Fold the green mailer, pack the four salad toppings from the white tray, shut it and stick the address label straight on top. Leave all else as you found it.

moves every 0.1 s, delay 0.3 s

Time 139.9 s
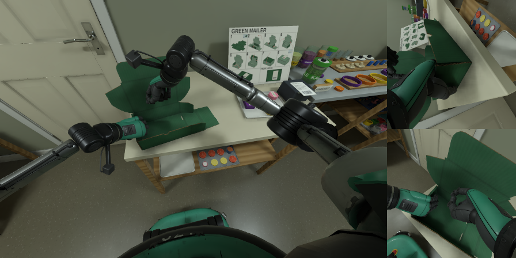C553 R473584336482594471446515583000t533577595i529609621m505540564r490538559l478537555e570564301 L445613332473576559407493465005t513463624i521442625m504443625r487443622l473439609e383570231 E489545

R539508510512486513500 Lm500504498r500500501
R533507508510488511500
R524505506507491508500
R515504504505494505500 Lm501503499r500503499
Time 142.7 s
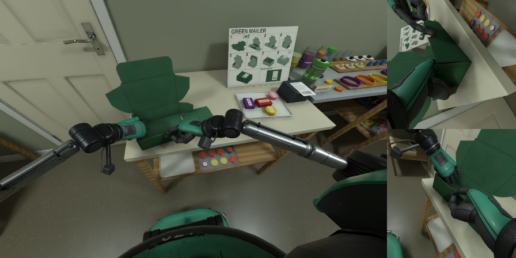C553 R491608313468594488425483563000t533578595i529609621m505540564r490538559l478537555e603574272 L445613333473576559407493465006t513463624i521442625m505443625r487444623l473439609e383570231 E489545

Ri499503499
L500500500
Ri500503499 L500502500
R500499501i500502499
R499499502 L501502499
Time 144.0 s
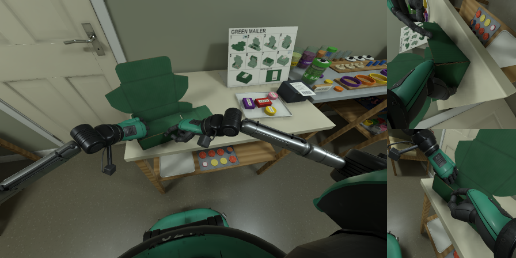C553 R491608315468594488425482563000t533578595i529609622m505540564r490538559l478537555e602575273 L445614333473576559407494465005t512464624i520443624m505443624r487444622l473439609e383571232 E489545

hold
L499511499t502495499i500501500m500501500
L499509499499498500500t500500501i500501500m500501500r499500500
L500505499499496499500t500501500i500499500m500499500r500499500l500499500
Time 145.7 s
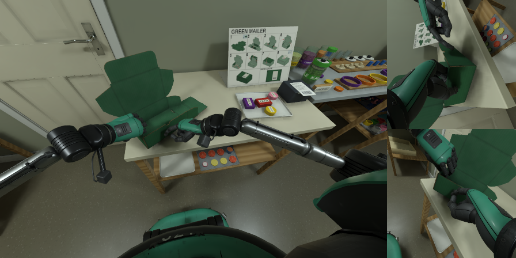C553 R491608315468594488425483563000t533578595i529610621m505540564r490538559l478537555e602575273 L449601324478579558410507456008t515466625i521442626m504444626r488444621l473441609e380567225 E489545

Lt500488496m501504498
Li499508497m501505498
hold
hold
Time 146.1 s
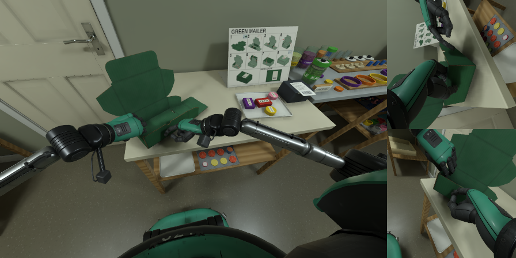C553 R491608315468594488425483563000t533578595i529610621m505540564r490538559l478537555e602575273 L449601324478579558410507456005t516462624i521440626m503443625r487445621l473446609e380566225 E489545

hold
hold
L500499499
hold
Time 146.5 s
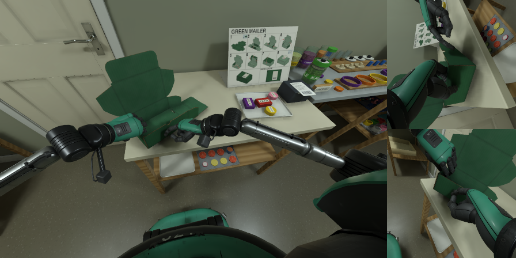C553 R491608315468594488425483563000t533578595i529610621m505540564r490538559l478537555e602575273 L449601324478579558410507456005t516462624i521441625m504443625r487445621l473446609e380566225 E489545

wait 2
R504493502 L500501499t499489496i500507498r501500500
R508486504 L501502499
R512477509500499499500 L501503498
R514473515501496498500 L501504498
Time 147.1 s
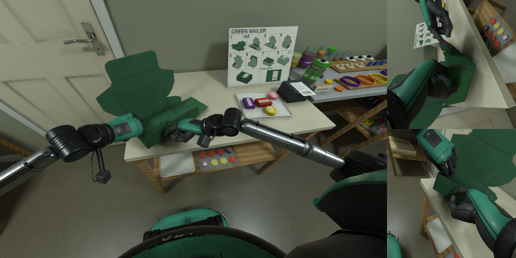C553 R491607315468594488425483563000t533578595i529610621m505540564r490538559l478537555e602575273 L449601324478579558410507456005t516462624i521441625m504443625r487445621l473446609e380566225 E489545

R510477526502489497500 L500505498
R504484535503482495500 L501505498
R497491544505476494500 L500504499
R493496548506472493500 L500502500
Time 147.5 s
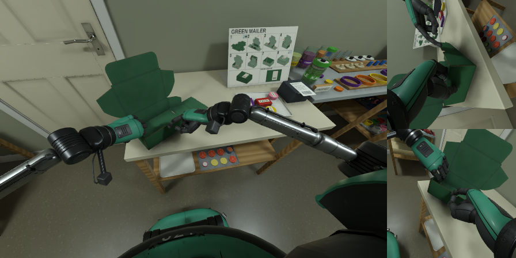C553 R496597321471595487420484558000t533578595i529610621m505540564r490538559l478537555e604568277 L449603323478579558410507456005t516463624i521441626m504443625r488445621l473446609e380567225 E489545

R491499550506471493500
R491500549507471493500
R492503545507473493500
R494508539506477494500
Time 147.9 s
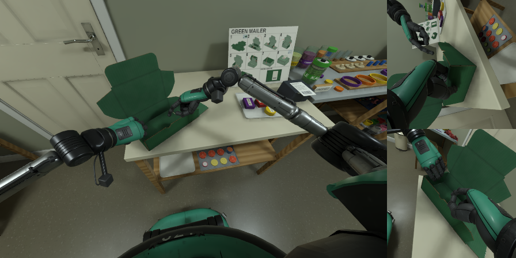C553 R496595338484598486405488528000t533578595i529610621m505540564r490538559l478537555e593568287 L449604323478579558410507456005t516463624i521441626m504444625r488445621l473446609e380567224 E489545

R497519528504485496500
R499529517502491498500
R501536509
R501536505
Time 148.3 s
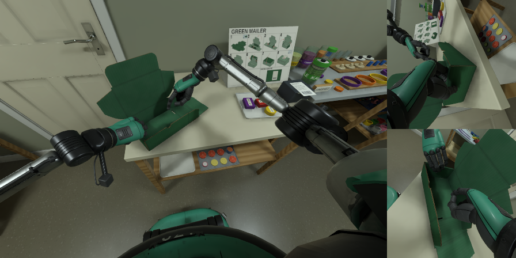C553 R493596356496599490400496492000t533578595i529610621m505540564r490538559l478537555e572563301 L449604323478579558410507456005t516463624i521441626m504444625r488445621l473446609e380567224 E489545

R501532502 Lt498489497m500505498
R500525500
R503517498501501500500 L500500501500501501500
R506512495501503500500 L500500502499502502500
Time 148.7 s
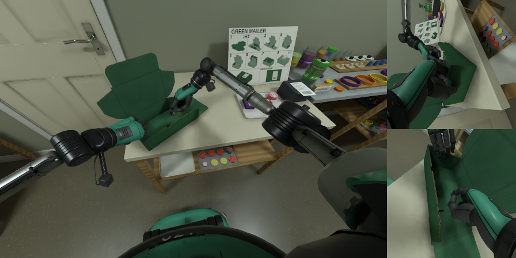C553 R493611360498600491401497487000t533578595i529610621m505540564r490538559l478537555e563564302 L449604323478579558410507456005t516463624i521441626m504444625r488445621l473446609e380567224 E489545

R509506492501505500500 L500499503499503502500
R512503489501507500500i500499501e528506491 L500499505498503503500
R514502487501508500500 L500499506498504504500
R515502485501508500500 L500499507498505504500
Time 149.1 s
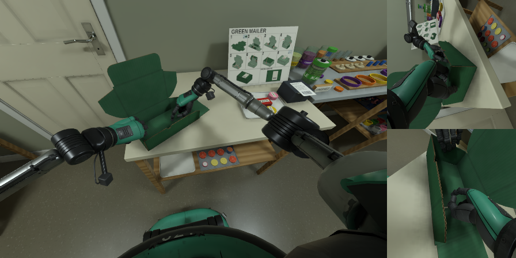C553 R495618359497600492400497491000t533578595i528612620m505540564r490538559l478537555e566569300 L449604324478579558409505459005t515463625i521441625m504444625r488445621l473446609e380567225 E489545

R514501484501507500500i501496502 L500500507499505502500
R513501484500507500500 L500500507500506500500
R513501484500507500500i502496502 L500500507501507498500
R513501484501508499500i502497501 L500500508501507497500
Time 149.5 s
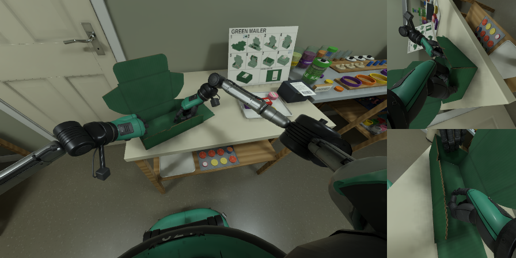C553 R500618354496600494400496501000t533578595i528613620m505540564r490538559l478537555e576570296 L449604326477579557407499464005t515463625i521442625m504444625r488445621l473446609e381567228 E489545

R512501484501507499500i502497501 L500500508501507496500t500487495i500504498
R510501486500506500500 L500499507501507496500
R508501489500505500500i501496501 L500499505501505496500i500502499
R506501493500504499500 L500499504501503497500
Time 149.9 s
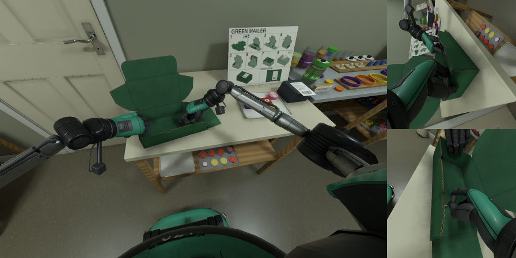C553 R505618347495600496401496513000t533578595i529612621m505540564r490538559l478537555e589572288 L450604330487579560403503475005t514464625i521443625m504444625r488444621l473446609e380566230 E489545

R503501496i500495501
Ri500493502
R501501499i499493502
hold
